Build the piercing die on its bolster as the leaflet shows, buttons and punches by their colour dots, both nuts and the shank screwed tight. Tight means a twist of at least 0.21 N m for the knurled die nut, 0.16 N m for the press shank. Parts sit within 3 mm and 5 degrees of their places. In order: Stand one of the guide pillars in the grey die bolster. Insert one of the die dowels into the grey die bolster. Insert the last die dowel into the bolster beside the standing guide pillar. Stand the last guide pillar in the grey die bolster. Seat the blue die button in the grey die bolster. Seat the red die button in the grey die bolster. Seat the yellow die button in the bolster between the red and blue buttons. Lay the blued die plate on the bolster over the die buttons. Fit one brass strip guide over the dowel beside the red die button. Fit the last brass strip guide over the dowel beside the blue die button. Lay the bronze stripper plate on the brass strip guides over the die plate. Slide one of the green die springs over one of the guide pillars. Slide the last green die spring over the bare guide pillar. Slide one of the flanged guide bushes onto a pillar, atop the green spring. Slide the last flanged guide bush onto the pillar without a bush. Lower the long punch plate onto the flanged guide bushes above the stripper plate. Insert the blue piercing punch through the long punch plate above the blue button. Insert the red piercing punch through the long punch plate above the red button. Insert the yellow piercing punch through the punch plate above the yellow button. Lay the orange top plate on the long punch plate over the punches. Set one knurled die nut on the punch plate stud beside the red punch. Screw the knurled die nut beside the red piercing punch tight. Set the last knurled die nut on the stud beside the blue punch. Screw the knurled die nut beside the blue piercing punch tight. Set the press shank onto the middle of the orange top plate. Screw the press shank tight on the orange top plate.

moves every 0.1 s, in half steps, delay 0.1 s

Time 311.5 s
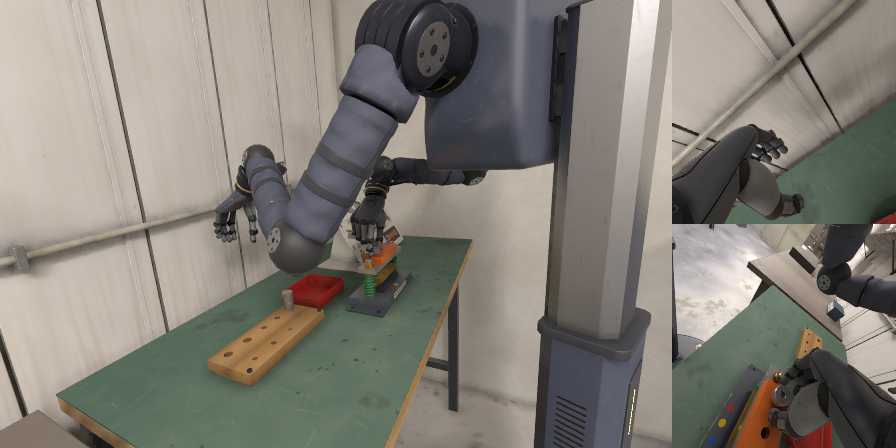C512 R517561447500600501457501409021t515522624i515572625m506544574r490540566l479539560e598518498 L430548454500600500587500451059t515490625i521416626m504416626r488416622l472414610e478535374

R500498498498396500500
R500500500498396498500e403460486
R500500500500394498500
R498498500500394498500
R498498500500396498500e414450472
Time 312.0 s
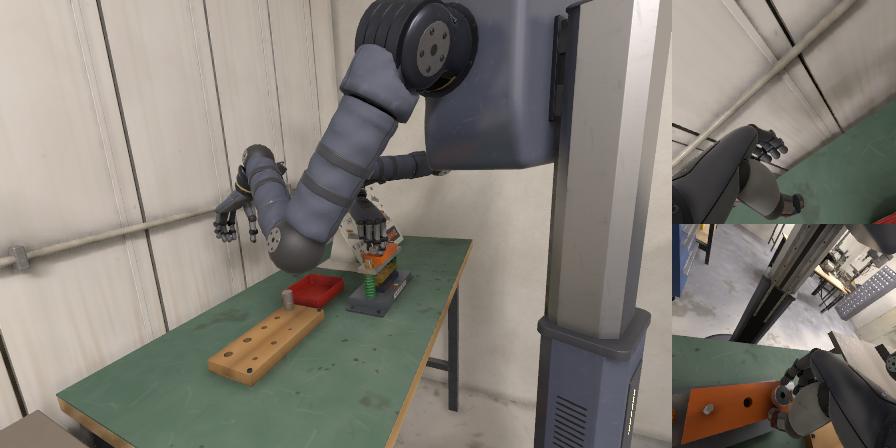C512 R517561447499600500552500415021t515522624i515572625m506544574r490540566l479539560e573509495 L430548454500600500587500451059t515490625i521416626m504416626r488416622l472414610e478535375

R500500500502396500500
R500500502502396500500
R500498500500396498500
R500498500500406498500
R500500498502444500500
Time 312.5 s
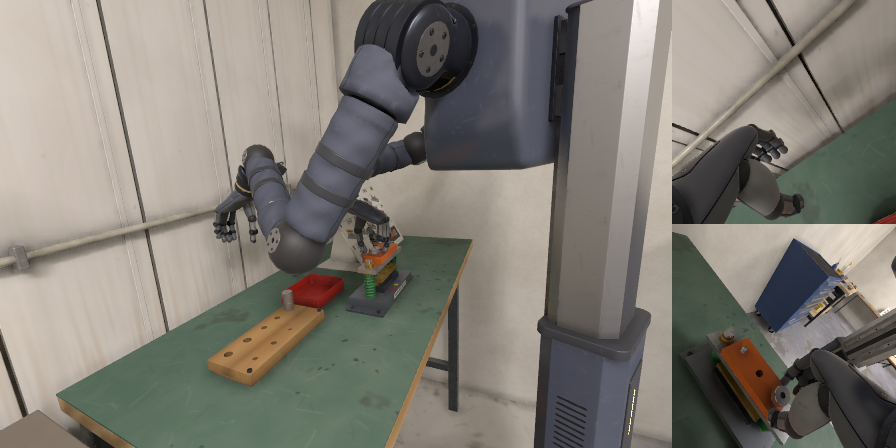C512 R517560447500600499600500496021t515522624i515572625m506544574r490540566l479539560e555499487 L430548454500600500587500451059t515490625i521416626m504416626r488416622l472414610e478535375

hold
R502500502500498500500
hold
hold
Rt500505500i499495500
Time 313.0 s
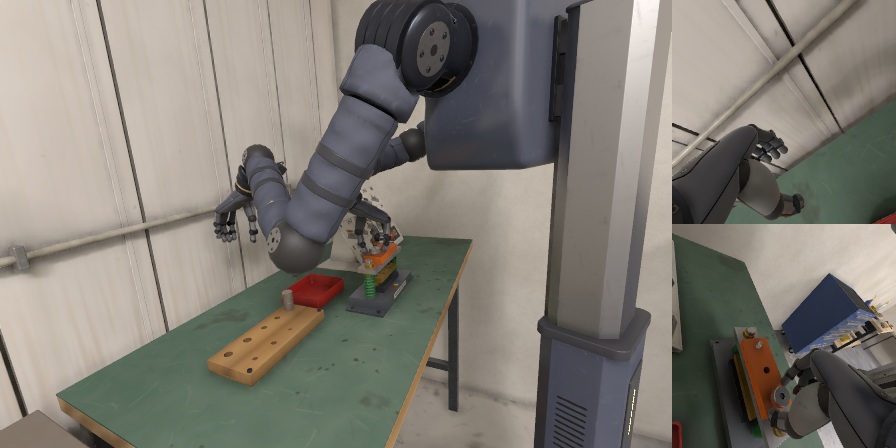C512 R517560447500600500598500522021t515522624i515572625m506544574r490540566l479539560e552497485 L430548454500600500587500451059t515490625i521416626m504416626r488416622l472414610e478535375

hold
Rt500505500i500495500
Rt500504500i500495500
Rt500499500i500495500
Rt500499500i500497500
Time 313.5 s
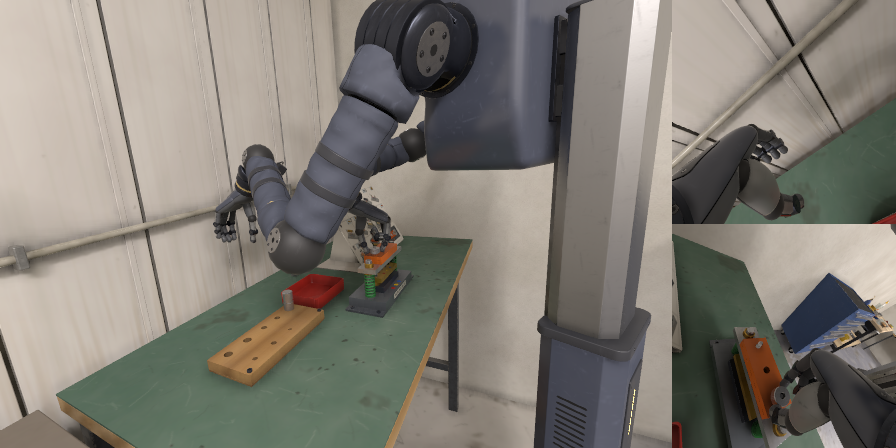C512 R517560447500600500598500521014t515526624i515567625m507544574r490540566l479539560e552497485 L430548454500600500587500451059t515490625i521416626m504416626r488416622l472414610e478535375

Rt501505499i501496499
Rt501510498i502492497m500500497r500500497l500500498
R500500500500510500500t501513497i502489496l501500497
R500500500500548500500m500500497r500500497
R500500500500586500500i501489497m500500497r500500497l501501497
R500500500500600500500m500500497r500500497e542518531
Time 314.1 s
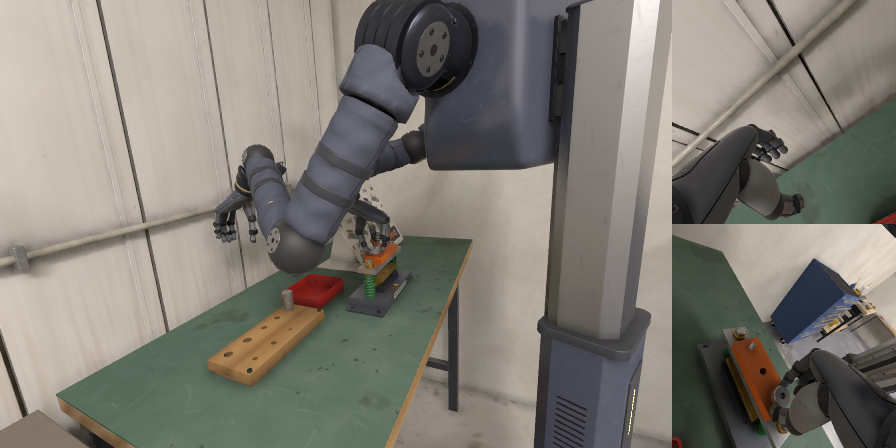C512 R517561447500600500600500497012t514528624i516565625m507544571r490540563l479539557e554499486 L430548454500600500587500451059t515490625i521416626m504416626r488416622l472414610e478535375

R500500500500602502500m500500497r500500497l500500498e548502543
R500500500500604502500m500500497r500500497l500500498
R500500500500604500500e575520544
R500500500498604500500m500500497r500501497l500501498
R500500500500604502500
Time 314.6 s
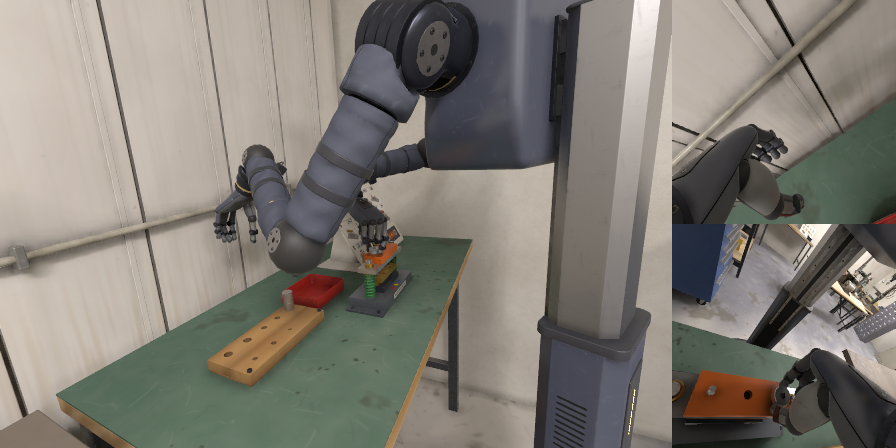C512 R517561447500600501553501415011t514528624i515565625m507544567r490540559l479540553e569504496 L430548454500600500587500451059t515490625i521416626m504416626r488416622l472414610e478535374

R500500500500604502500t502510497m500500497l500501498e597534524
R500500500500604502500
R500500500500604500500i501489497m500501498r499501499l500501499
R500500500500604500500
R500500500500604502500
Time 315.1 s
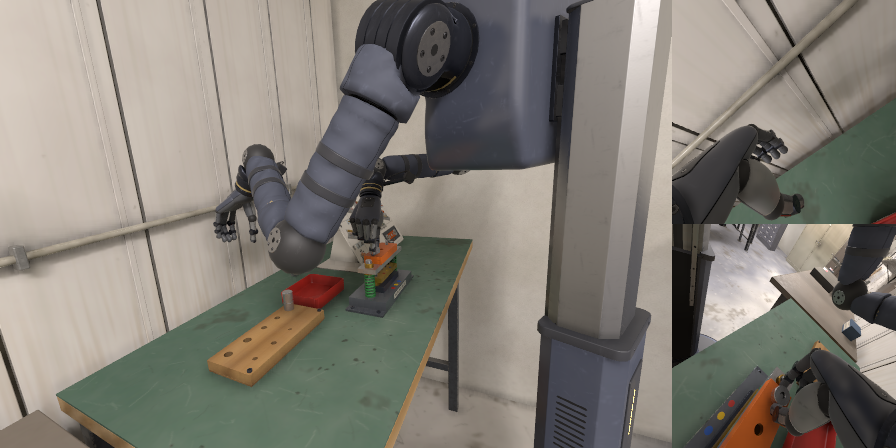C512 R517561447501600501459501409012t515528624i515565625m507544563r490541556l478541551e593511503 L430548454500600500587500451059t515490625i521416626m504416626r488416622l472414610e478535375

R502500500500604502500r500502499
R502500500500604500500
R500500500500604500500e532570437
R500500500502604500500
R500500500502606500500
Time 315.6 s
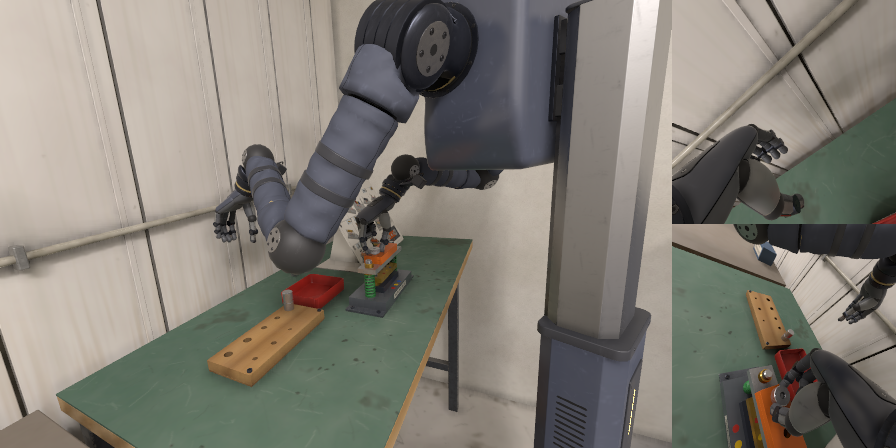C512 R517561447500600499402500483012t515528624i515566625m507545562r490543556l478542551e608523495 L430548454500600500587500451059t515490625i521416626m504416626r488416622l472414610e478535374

R500500500502606498500
R500500500502606498500e457560401
R500500500502606498500
R500500500502602498500
R500500498500588498500
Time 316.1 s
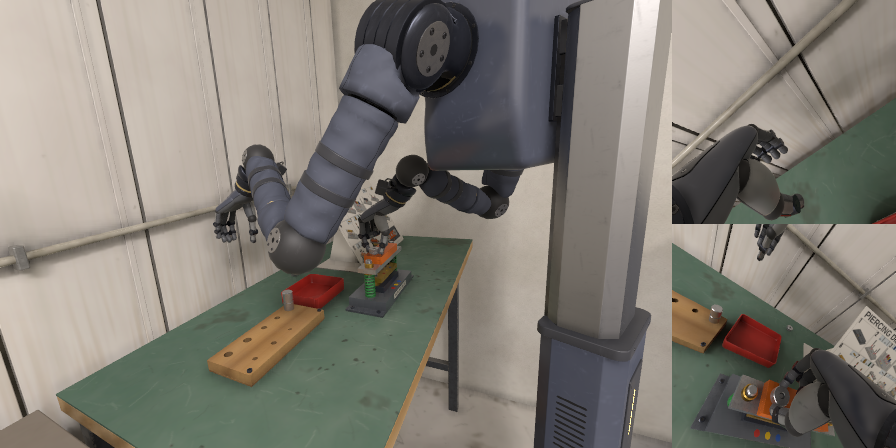C512 R517561447499600499431500573012t516528624i515565625m507545562r490543556l478542551e602541469 L430548454500600500587500451059t515490625i521416626m504416626r488416622l472414610e478535375

R500498498500576498500e461522386
R500498498500564498500e476520362
R503500496501538496500e485510403
hold
hold
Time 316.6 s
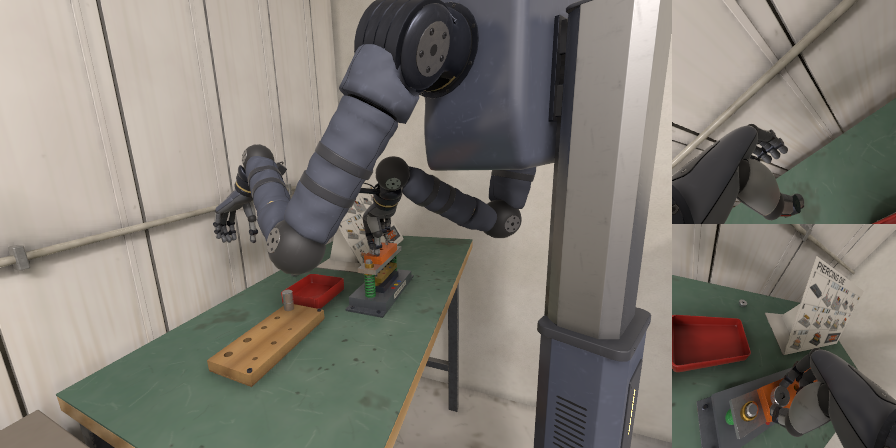C512 R517561447500600499480501598012t515528624i515565625m507545562r490543556l478542551e594546440 L430548454500600500587500451059t515490625i521416626m504416626r488416622l472414610e478535375

Rt501510498
Rt501505499i501495499
Rt499500500i500501500
Rt500498500i500502500
Rt500497500i500502500
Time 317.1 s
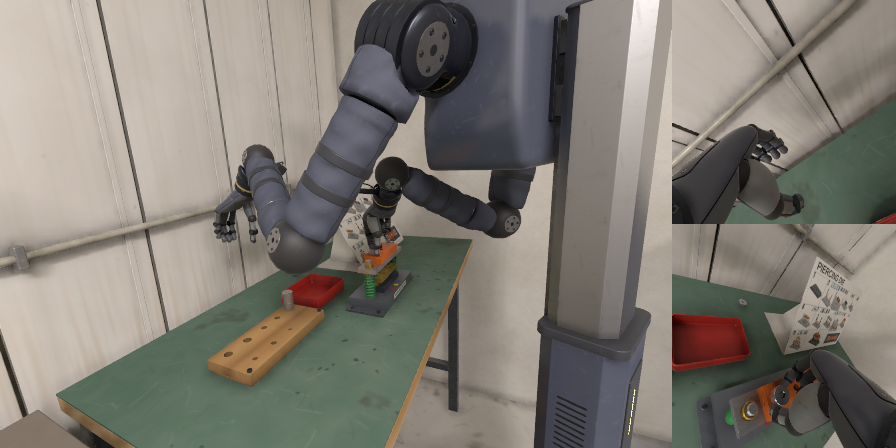C512 R517561447500600499479501598014t515527624i515567625m507545562r490543556l478542551e594546440 L430548454500600500587500451059t515490625i521416626m504416626r488416622l472414610e478535375

Rt500496500i500503500
hold
Ri500502500m500500501r500499501l500500501
Rt500499500i500502500m500499506r500498504l500499504
R500500502500474500500t500499500l500499503e515500534
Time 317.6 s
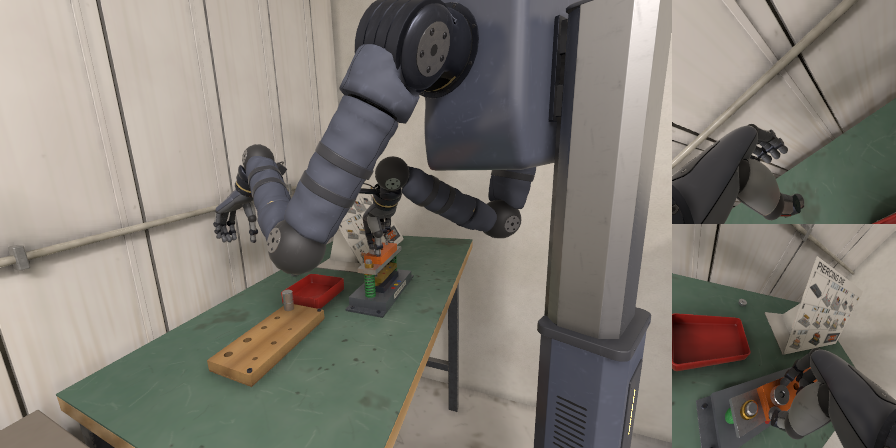C512 R517561446500600499479501598019t515523624i515570625m507545563r490543556l478542551e594546440 L430548454500600500587500451059t515490625i521416626m504416626r488416622l472414610e478535375

R500500502500430500500m500500506r500498506l501498505
R502500502500404500500t500499500m499500506r500500504l500500503e560494596
R502500500500396502500m499500505r500500503l500500503
R502500500500394502500m500500502r500500502l500500502
R500500498498394500500m500500502r500499503e546460612
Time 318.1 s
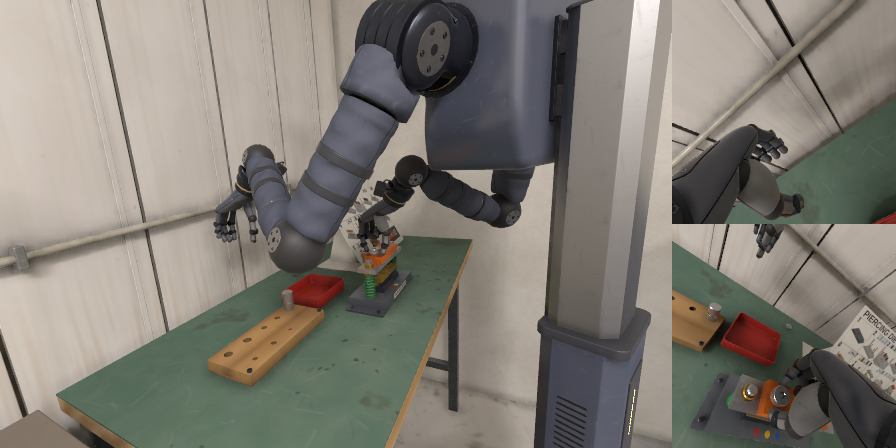C512 R517561447501600500419500559021t515522624i515572625m506544573r490541563l478540557e604545458 L430548454500600500587500451059t515490625i521416626m504416626r488416622l472414610e478535374

R500498498498396500500r500500502
R500498500498396500500r500500502l501500501
R500500502498394500500
R500500502498394502500
R500498502496396501500l500499501
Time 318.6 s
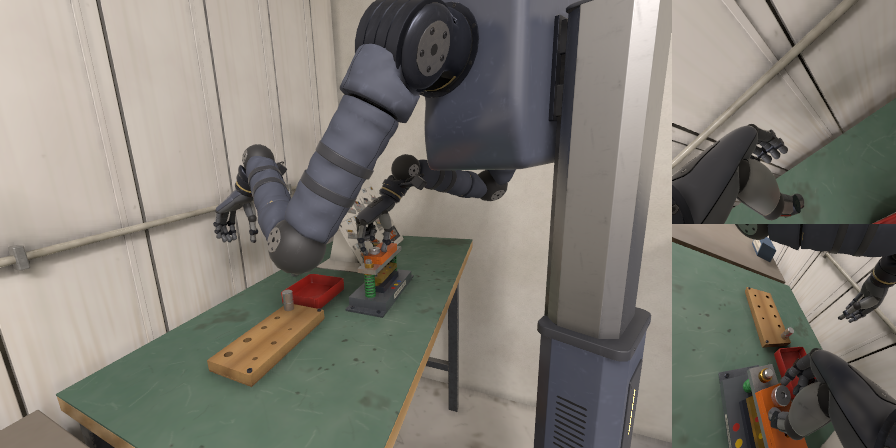C512 R517561447501600502406502465021t515522624i515572625m506543574r490540566l479540559e610531486 L430548454500600500587500451059t515490625i521416626m504416626r488416622l472414610e478535374

R500498502496396499500
R500498502498396500500e434458531
R498498500498396500500
R498498498498394500500
R500498500498394500500
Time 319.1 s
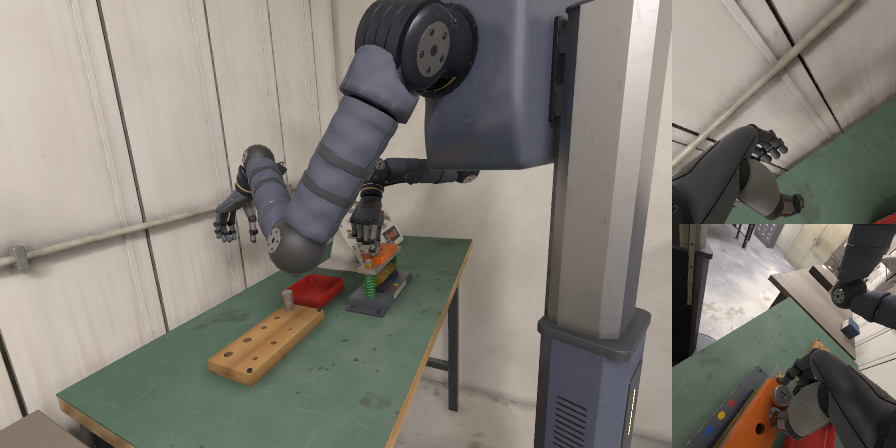C512 R517561447500600501476501403021t515522624i515572625m506543574r490540566l479539560e595517499 L430548454500600500587500451059t515490625i521416626m504416626r488416622l472414610e478535375

R500500500498394500500e402462488
R498500500500394498500
R498498500500396498500
R500498498500396498500e414456472
R500500498500396500500
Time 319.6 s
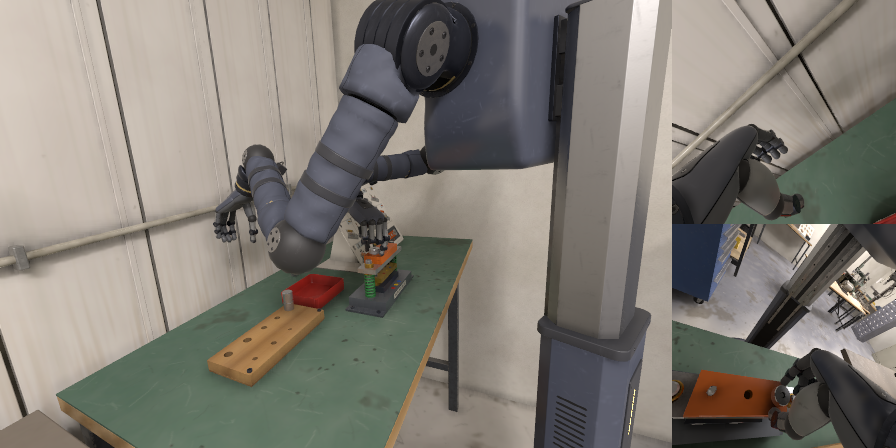C512 R517561447499600499568500427021t515522624i515572625m506543574r490540566l479539560e571508494 L430548454500600500587500451059t515490625i521416626m504416626r488416622l472414610e478535374

R500500500502396500500
R500500500502396498500
R500498500502396498500e451466471
R500498500500424500500
R500500500500466500500
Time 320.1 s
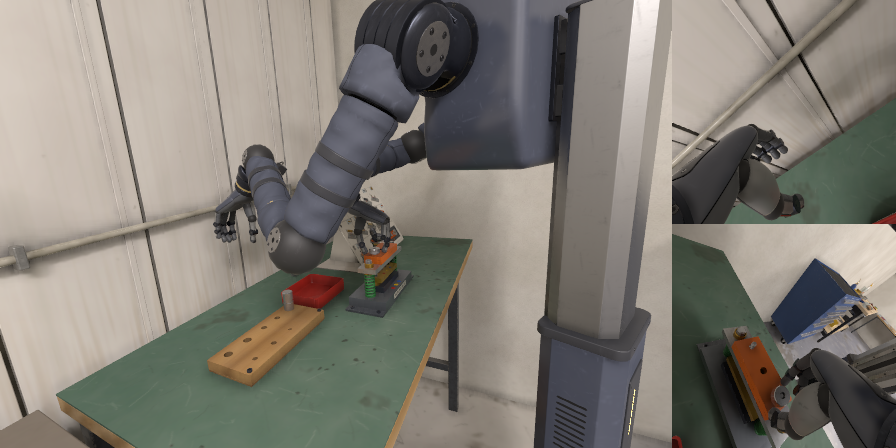C512 R517561447499600500599501514021t515522624i515572625m506543574r490540566l479539560e554499486 L430548454500600500587500451059t515490625i521416626m504416626r488416622l472414610e478535374

hold
hold
hold
R500498500500500500500t500504500i500495500
hold
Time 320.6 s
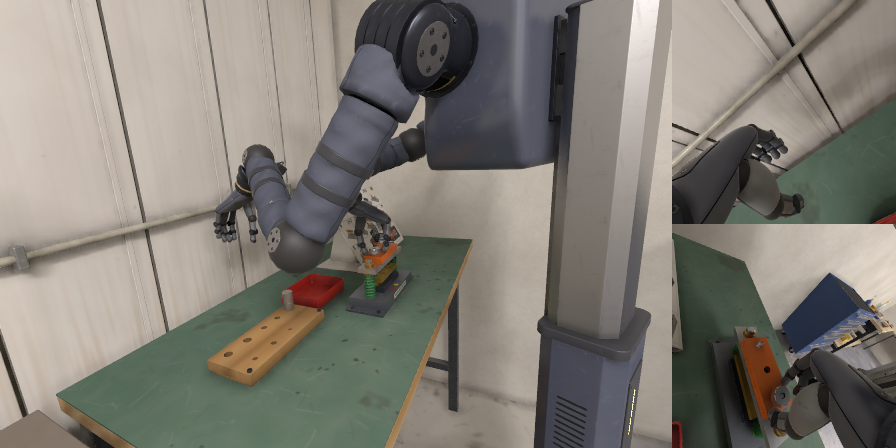C512 R517561447500600500598500521020t515522624i515572625m506543574r490540566l479539560e552497485 L430548454500600500587500451059t515490625i521416626m504416626r488416622l472414610e478535375

Ri500495500
Rt500503501i500495500
Ri500495500
Rt500503500i500497500
Rt500503499i500496499
Rt501507498i501492498m500500498r500500498l500501498
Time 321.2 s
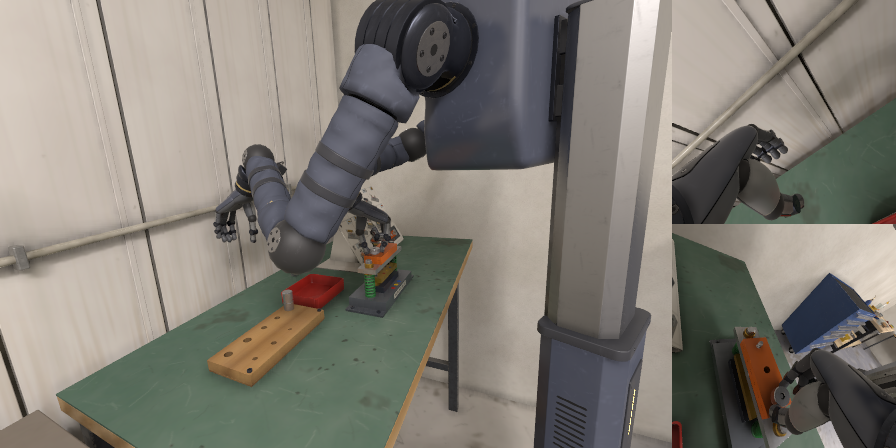C512 R517561447500600500598500522013t515527624i515566626m506543574r490540566l479539560e552497485 L430548454500600500587500451059t515490625i521416626m504416626r488416622l472414610e478535375

Rt501511497i502488496m500500497r500500497l501500497
Rm500500497l501500497
R500500498500528500500t501512497i502487496m500500497r500500497l501501497
R500500498500570500500i501488497m500500497r500500497l501500497
R500500500500596500500m500500497r500500497l500500498
R500500500500602500500m500500497r500500497l500500498e543508538
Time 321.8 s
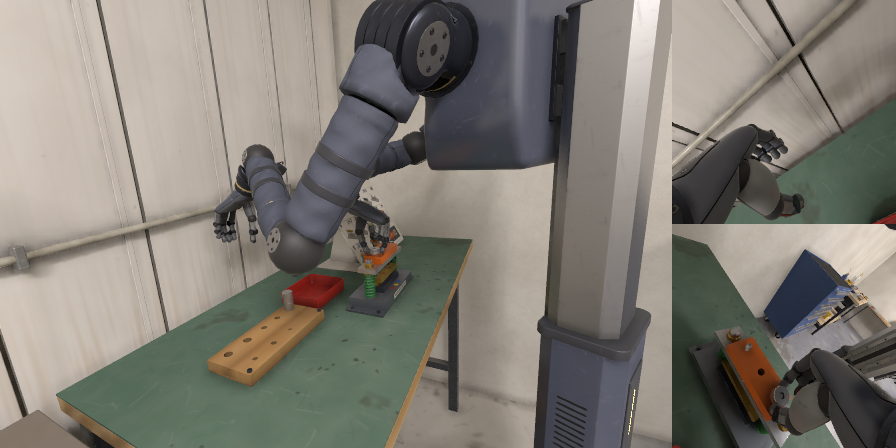C512 R517561447500600500599500487012t515528624i515565625m506544569r490540561l479540555e555500486 L430548454500600500587500451059t515490625i521416626m504416626r488416622l472414610e478535374

R500500500500604500500e551498547
R500500500500604502500m500500497r500501497l500501498
R500500500498604502500
R500500500498604502500m500500497l500501498
R500500500500604500500m500501498r499501499
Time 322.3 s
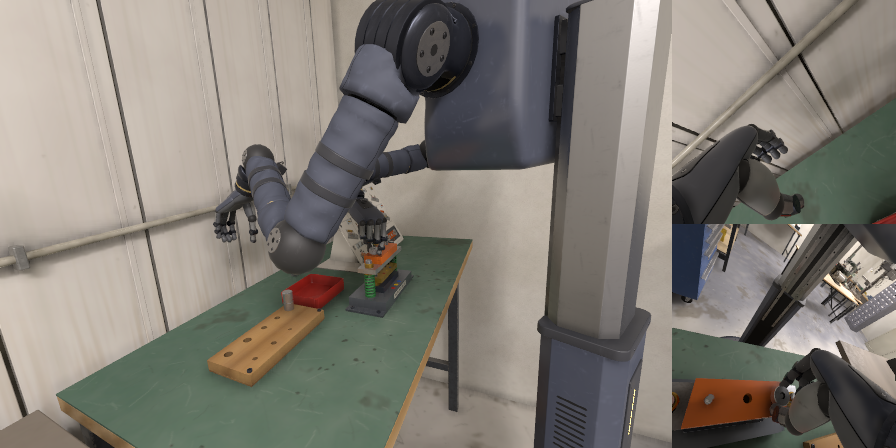C512 R517561447500600500545500411011t515528624i515565625m506544565r491541558l479541552e571504497 L430548454500600500587500451059t515490625i521416626m504416626r488416622l472414610e478535374

R500500500500604500500
R500500500500604500500
R500500500500604502500m500501499r500501499l500501499
R500500500500602502500
R502500500500600500500e566536485
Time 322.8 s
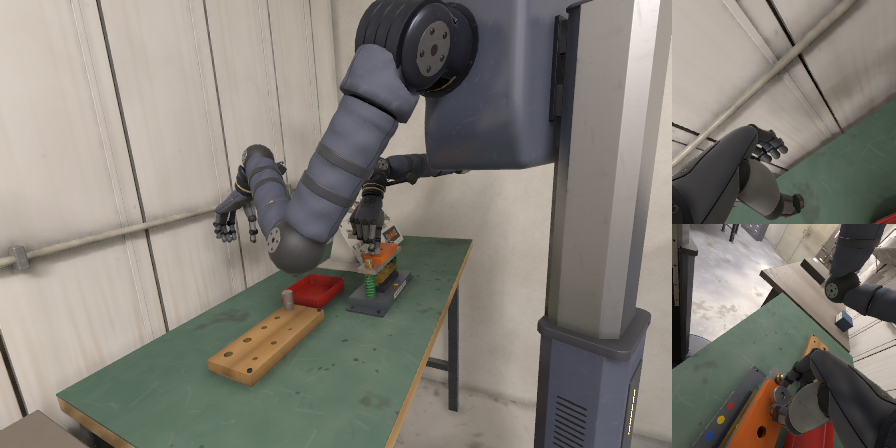C512 R517561447500600501450501413012t515528624i515565625m506545563r490542556l478542551e595511504 L430548454500600500587500451059t515490625i521416626m504416626r488416622l472414610e478535374

R500500500500600500500
R500500500500602500500
R500500500502604500500
R500500500502606500500
R500500500502606500500
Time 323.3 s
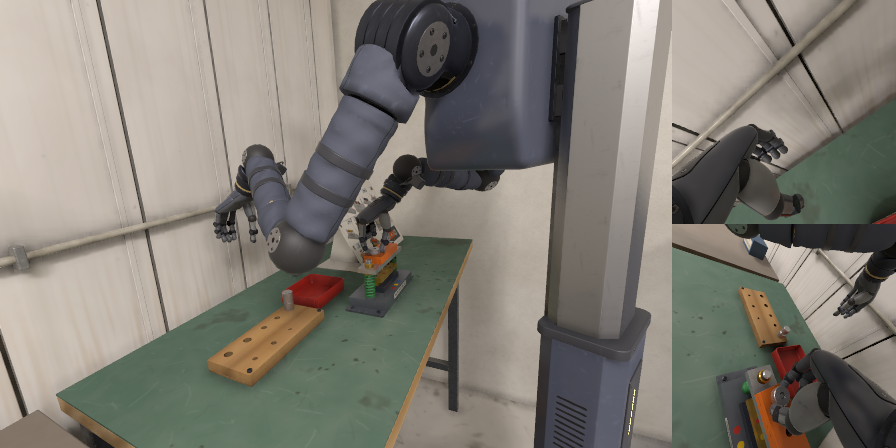C512 R517561446500600500402500480012t515528624i515565626m506545562r490542556l478542550e608524494 L430548454500600500587500451059t515490625i521416626m504416626r488416622l472414610e478535375

R500500500502606498500
R500500500502606498500
R500500500502604498500e444544396
R502500500500596498500
R500498500500580498500
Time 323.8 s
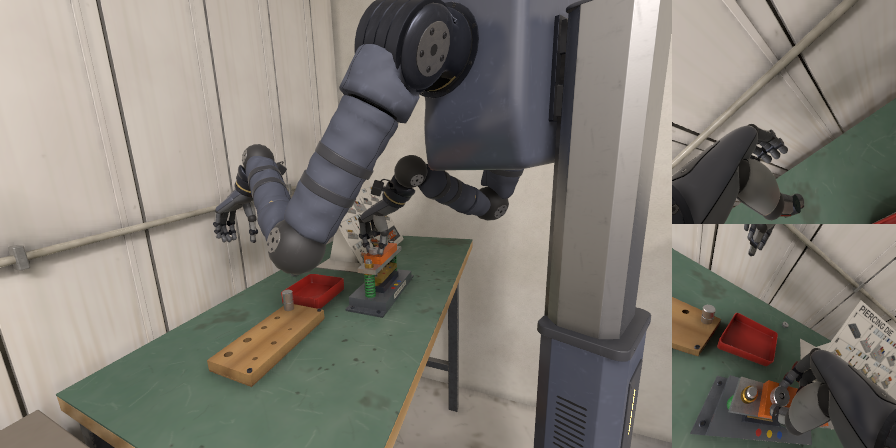C512 R517561447499600499436500577012t515528624i515565626m506545562r490542556l478542550e601541468 L430548454500600500587500451059t515490625i521416626m504416626r488416622l472414610e478535375

R500498498502570498500e466524377
R502500498502556498500e484520362
R505500497500530498500
hold
hold
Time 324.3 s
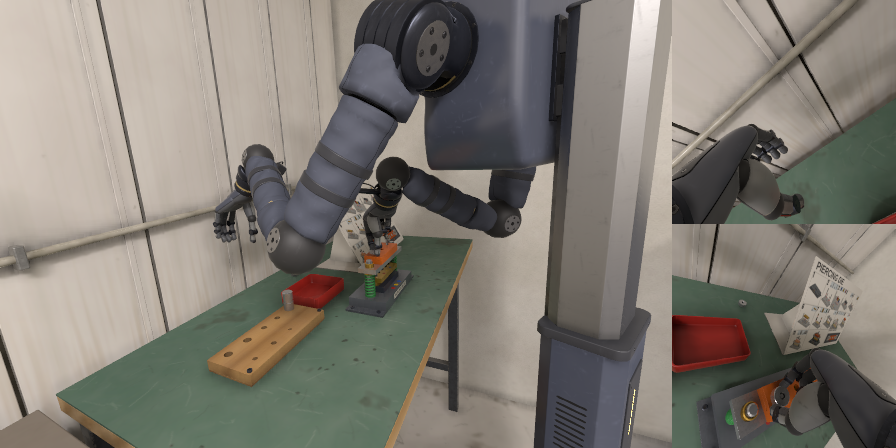C512 R517561447499600500480500598012t515528624i515565626m506545562r490542556l478542550e594546441 L430548454500600500587500451059t515490625i521416626m504416626r488416622l472414610e478535375

R500500500500498498500
hold
hold
Rt500507498i501492498
Rt500501500i500499500
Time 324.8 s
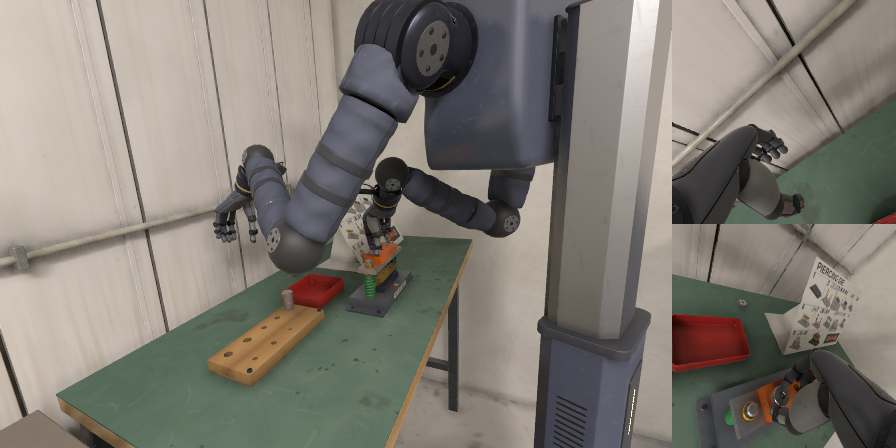C512 R517561447500600500479500598012t515528624i515565626m506545562r490542556l478542550e594546441 L430548454500600500587500451059t515490625i521416626m504416626r488416622l472414610e478535374

Rt500499500i500501500
Rt500497500i500502500
Rt500496500i500503500
Rt500494500i500506500m500499502r500499502l500499501
Rt500497500m500499505r500497503l501497503
Ri500503500m500499506r500499506l500499504
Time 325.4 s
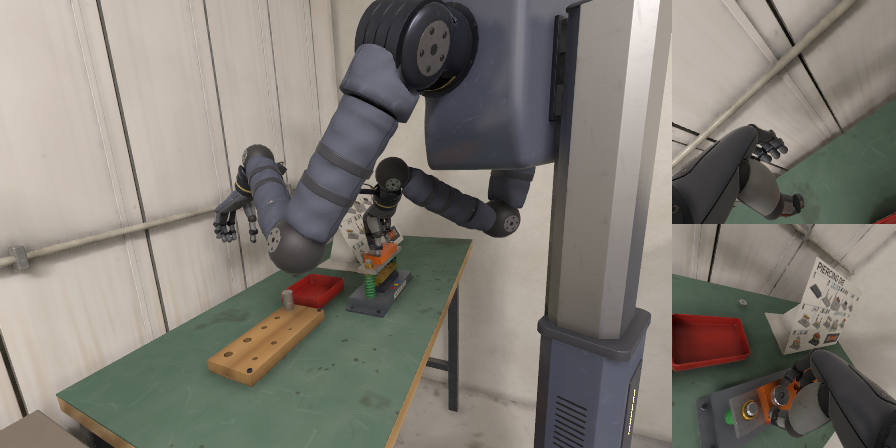C512 R517561447500600500479500598019t515523624i515570626m506545563r490542556l478542551e594546441 L430548454500600500587500451059t515490625i521416626m504416626r488416622l472414610e478535374

Rm500500506r500499504l501498504
Rm500500506r500500503l501499505
R500498500500484500500m500500502r500500502
R500498500500444500500m500500502r500500502l500501503e535502556
R500500500500410500500m500500502r500500502l500500502
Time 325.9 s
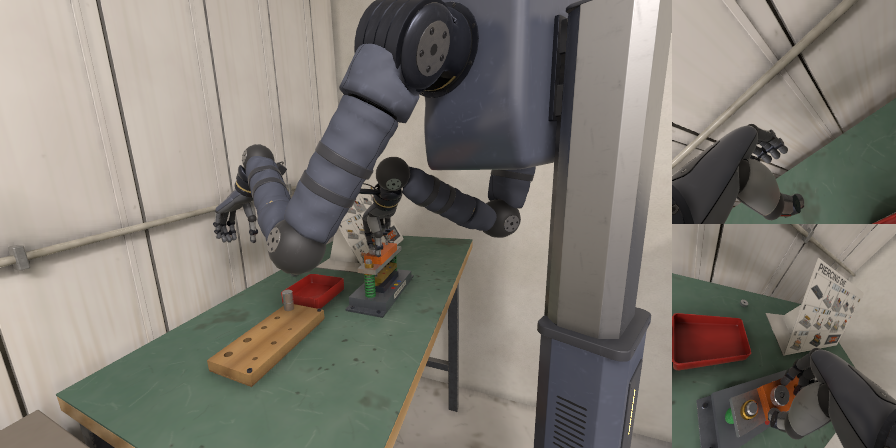C512 R517561447500600500474500597022t515522624i515573626m506544571r490540562l479539557e594546442 L430548454500600500587500451059t515490625i521416626m504416626r488416622l472414610e478535374

R502502502500398500500r500500502e562488603
R502500500498396500500r500500502
R502498500498394500500m500500501
R500498500498394502500e540452613
R500500500498396502500
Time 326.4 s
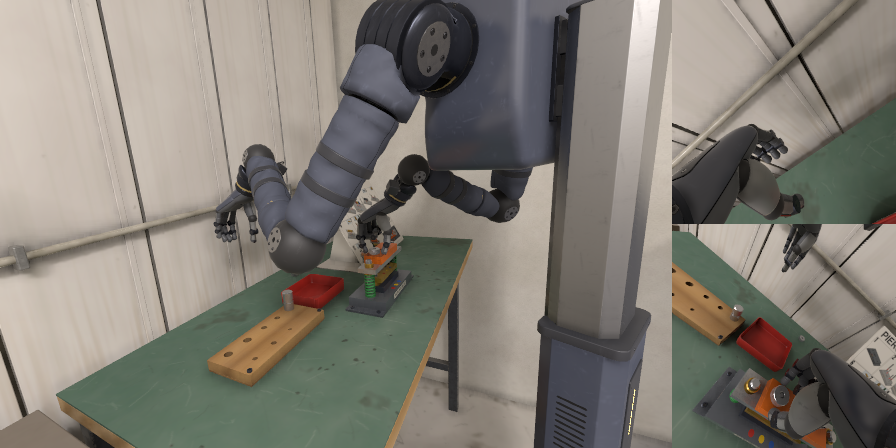C512 R517561447501600501412501547022t515522624i515573626m507544573r490540565l479539559e608542468 L430548454500600500587500451059t515490625i521416626m504416626r488416622l472414610e478535375

R500500500498396500500
R502500500498396500500i500499499
R500500502496396499500
R500498502496396499500
R498498502498396500500e439452536
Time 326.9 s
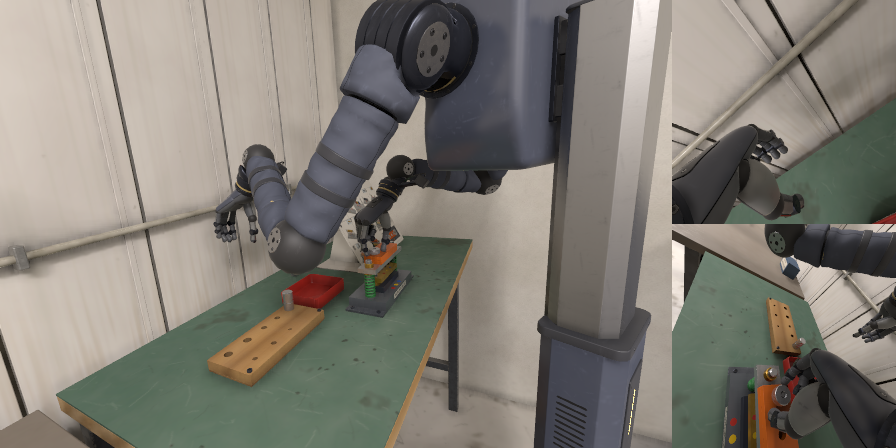C512 R517561447501600502417502445021t515522624i515572625m507544574r490540566l479539559e607525494 L430548454500600500587500451059t515490625i521416626m504416626r488416622l472414610e478535375

R498498500498394500500
R498498498496394499500
R500498500498396500500
R500498500498396500500
R498498500500394498500e401462484
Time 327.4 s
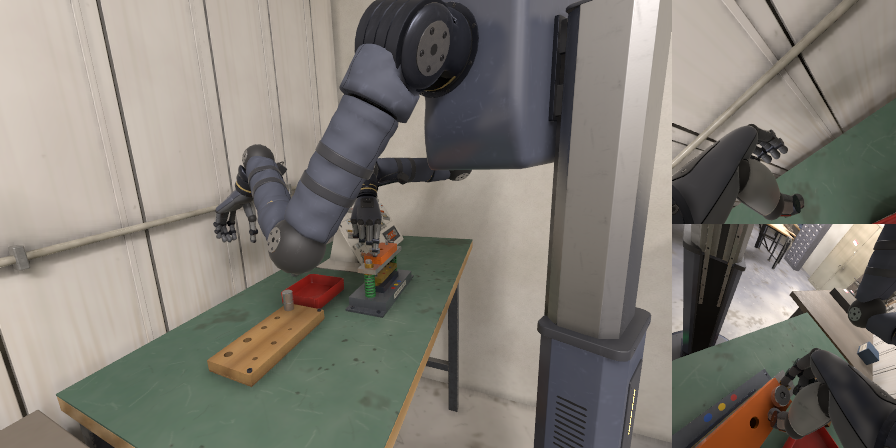C512 R517561447499600501500501400021t515522624i515572625m507544574r490540566l479539559e587514498 L430548454500600500587500451059t515490625i521416626m504416626r488416622l472414610e478535374

R498500498500394498500
R498500500500396498500e412460469
R500498500500396498500e419456469
R500498500502396500500
R500500500502396500500
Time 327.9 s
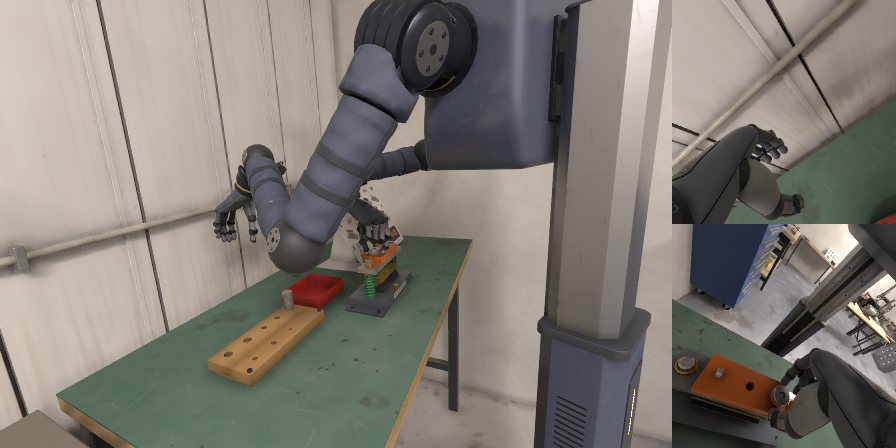C512 R517561447499600500583500445021t515522624i515572625m507544574r490540566l479539559e563504492 L430548454500600500587500451059t515490625i521416626m504416626r488416622l472414610e478535375

R500500500502396498500
R500498500500412498500e462470478
R500498498500452498500
hold
hold
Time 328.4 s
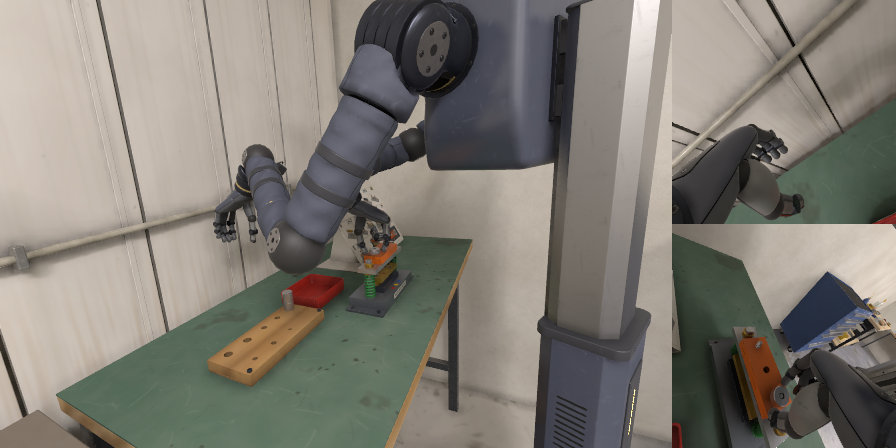C512 R517561447500600500598500521021t515522624i515572625m507544574r490540566l479539559e552497485 L430548454500600500587500451059t515490625i521416626m504416626r488416622l472414610e478535375

Rt500502500i500499500
Rt500505500i500496500
R500500500
Rt500504500i500496500
Rt500504500i500496500
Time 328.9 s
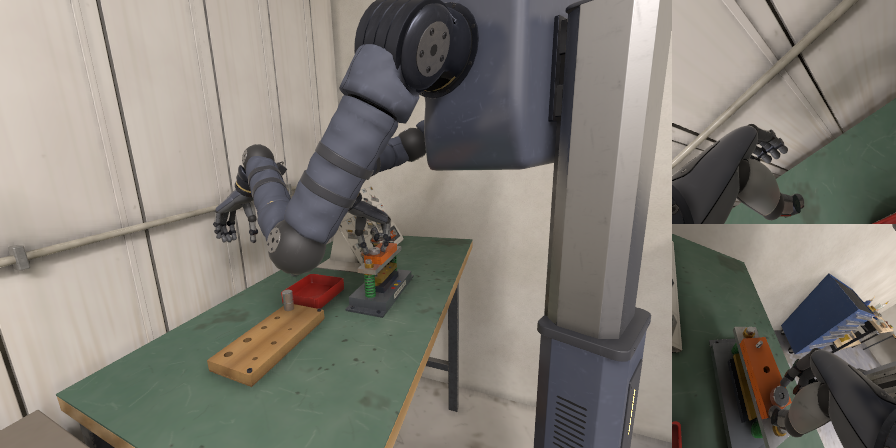C512 R517561447500600500598500521016t515526624i515569625m507544574r490540566l479539559e552497485 L430548454500600500587500451059t515490625i521416626m504416626r488416622l472414610e478535375

Rt500504500
Rt500499500i500496500
Rt500502499i500499499
Rt501507498i501495499m500500499r500500499l500501499
Rt501512497i501491498m500500497r500500497l501500497
R500500500500502500500t501512497
R500500500500532500500i501490497m500500497r500500497l501500497
R502500500500572502500m500500497r500500497l501500497
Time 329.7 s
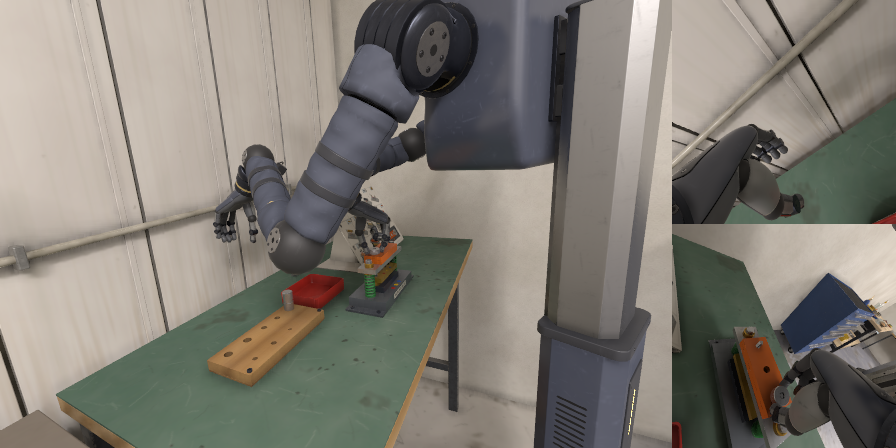C512 R517561447500600500598500518012t515528624i515566625m507544571r490540563l479539557e552497485 L430548454500600500587500451059t515490625i521416626m504416626r488416622l472414610e478535375

R502500500500594502500m500500497
R502500500500598500500m500500497r500500497l500500498e545508538
R500500500500600500500e550498545
R500500500500600500500t502512497m500500497r500501497l500501498
R500500500498598502500
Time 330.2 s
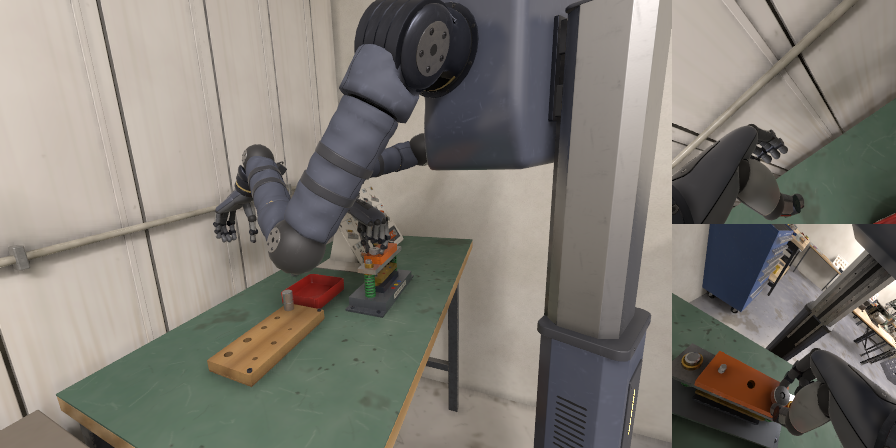C512 R517561447500600501576500435011t515529624i515566625m507544567r490540559l479539553e562501493 L430548454500600500587500451059t515490625i521416626m504416626r488416622l472414610e478535374

R500500500500598502500m500500497
R502500500500598502500r499501499l500501499
R500500500500598502500
R500500500500598500500m500501499r499501499
R500500500500600500500
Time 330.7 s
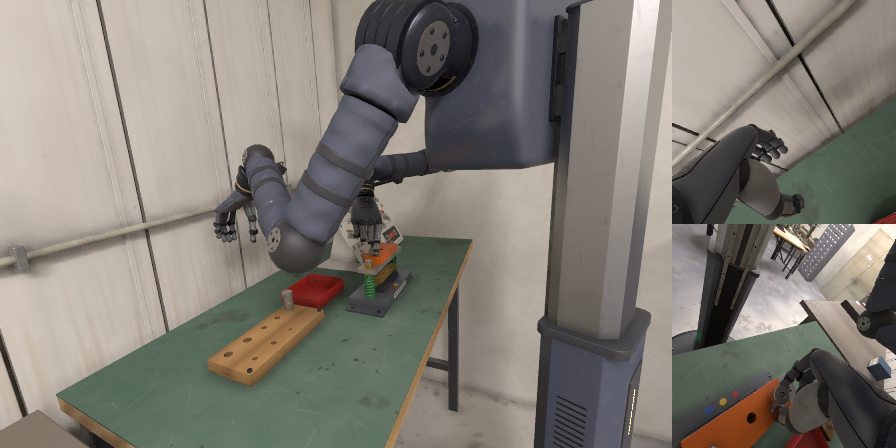C512 R517561447500600501494501400011t515529624i515566625m507544564r490541557l479541552e584508502 L430548454500600500587500451059t515490625i521416626m504416626r488416622l472414610e478535374

R500500500500600502500t501511498r500502499l500501499
R500500500500598502500
R500500500500598500500e560542478
R500500498500598500500
R500500500500600500500
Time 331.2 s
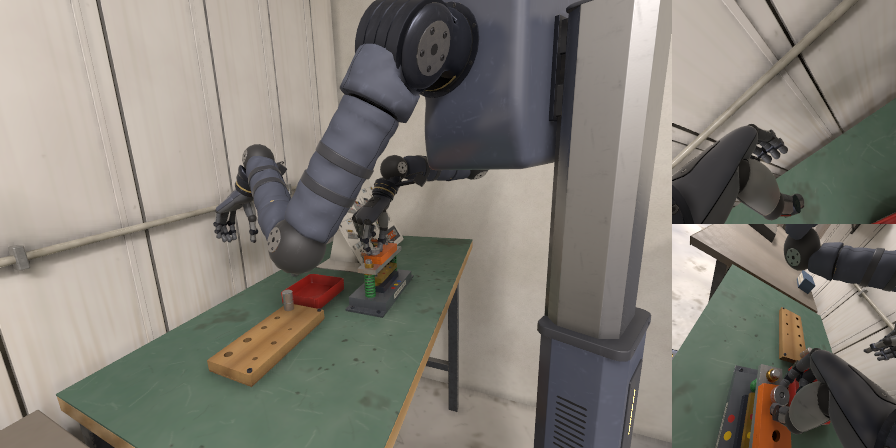C512 R517561447501600500416501445012t515529624i515566625m507545563r490543556l478542551e604515501 L430548454500600500587500451059t515490625i521416626m504416626r488416622l472414610e478535374

R500500500500600500500
R500500500502600500500
R500500500502600500500
R498500500502600500500
R500500500502598498500e449546412
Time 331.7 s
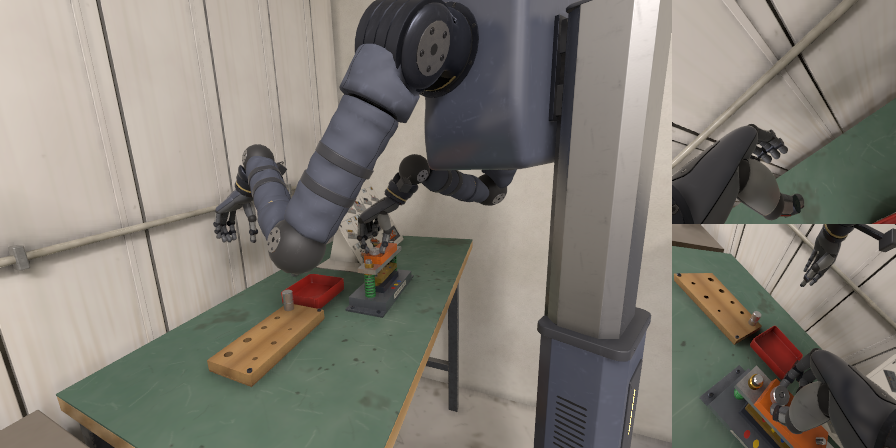C512 R517561447500600499403500526012t515529624i515566625m507545563r490543556l478542551e607534483 L430548454500600500587500451059t515490625i521416626m504416626r488416622l472414610e478535374

R500498500502566498500
R500500500502526498500e475506483
hold
hold
Rt503509497i501491498
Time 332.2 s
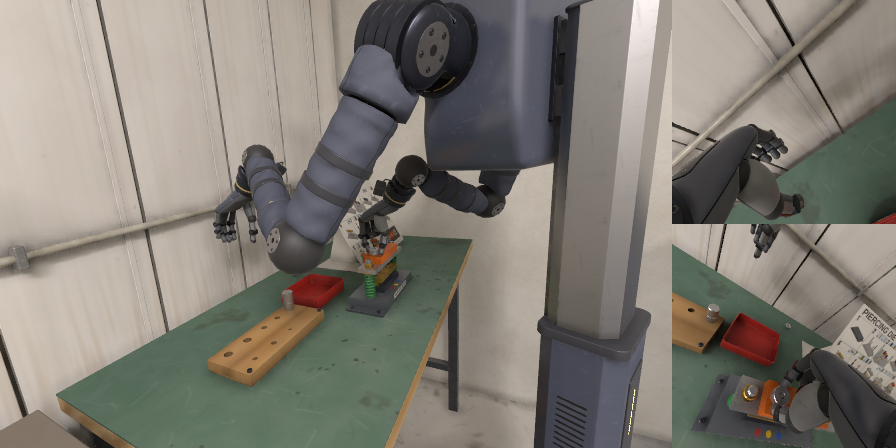C512 R517561447500600500427500568012t514529624i515566625m507545563r490543556l478542551e600540471 L430548454500600500587500451059t515490625i521416626m504416626r488416622l472414610e478535375

Rt501504499i501496499
Rt500499500i500501500
Rt500498500i500502500
Rt500497500i500503500
Rt500496500i500504500
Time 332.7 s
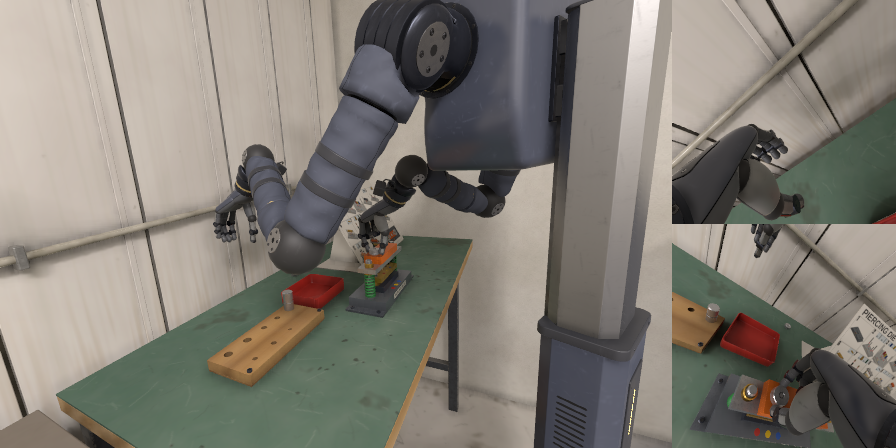C512 R517561447500600500427500568015t514526624i515568625m507545563r490543556l478542551e600540471 L430548454500600500587500451059t515490625i521416626m504416626r488416622l472414610e478535375

Rt500495500m500500501r500500501l500500501
Ri500501500m500499505r500498504l500498504
R500500500500498500500t501498500i500501500m500500506r500499503l500499503
R500500500500470500500m499500506r500498506l501498505
R500500500500436500500m499500506r500500504l500500503
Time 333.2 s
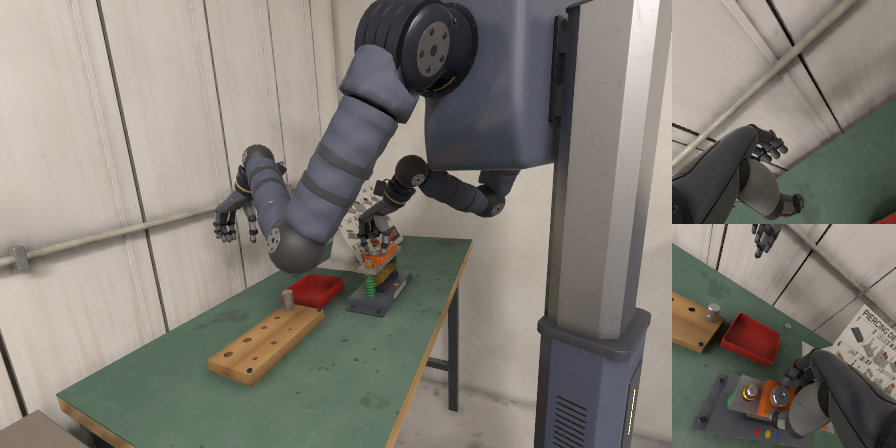C512 R517561447500600500424500565021t515522624i515571625m507545568r490542559l478540554e600540471 L430548454500600500587500451059t515490625i521416626m504416626r488416622l472414610e478535375

R502500500500418500500m500499505r500500504l500500503e536454583
R502500500498412500500r500500502l500500502
R502500500498410500500r500500502
R500498500498410500500l501500501
R500498500498412500500r500500502l501500501
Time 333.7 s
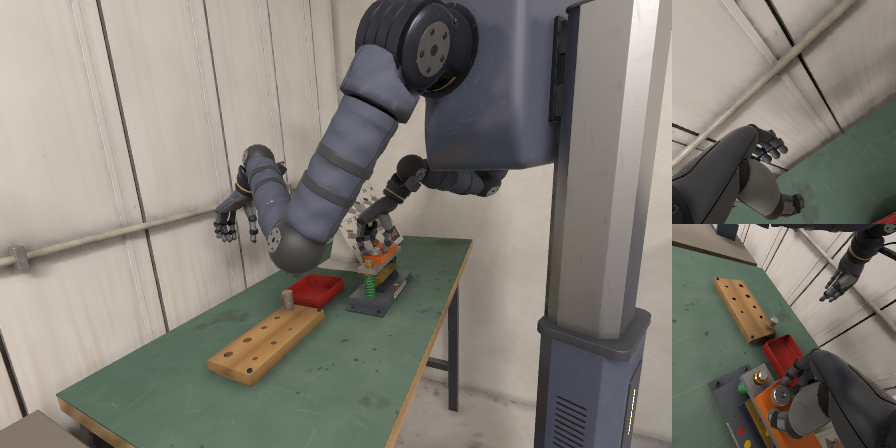C512 R517561447501600501400501493021t515521624i515572625m507544574r490541564l478540558e607528490 L430548454500600500587500451059t515490625i521416626m504416626r488416622l472414610e478535375

R500500502498412502500r500499501
R500500502498412502500r500499501
R500498502498414500500l500499501
R498496500498442500500
R498498500498476502500
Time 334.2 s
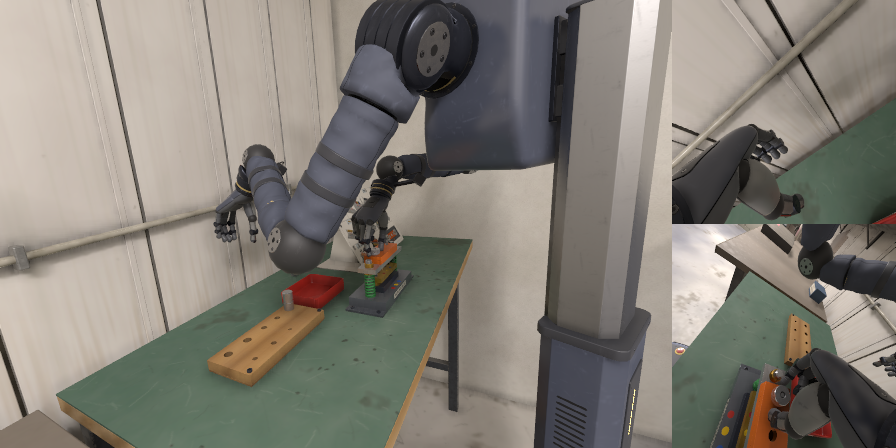C512 R517561447500600501435501424021t515521624i515572625m507544574r490540566l479539559e601511504 L430548454500600500587500451059t515490625i521416626m504416626r488416622l472414610e478535375

hold
hold
hold
hold
Rt500503500i500499500
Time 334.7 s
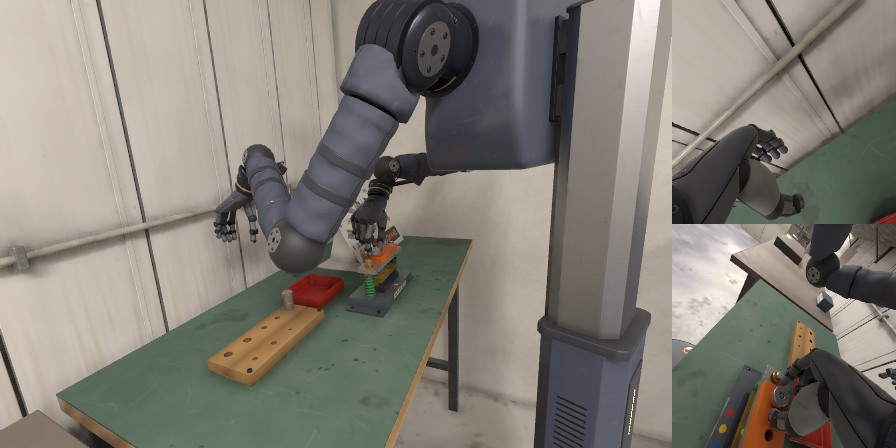C512 R517561447500600500439500421021t515521624i515572625m507544574r490540566l479539560e599510505 L430548454500600500587500451059t515490625i521416626m504416626r488416622l472414610e478535375

Rt500505500i500497500
Rt500505500
Rt500505500i500496500
Rt500504500i500497500
Rt500502500i500497500
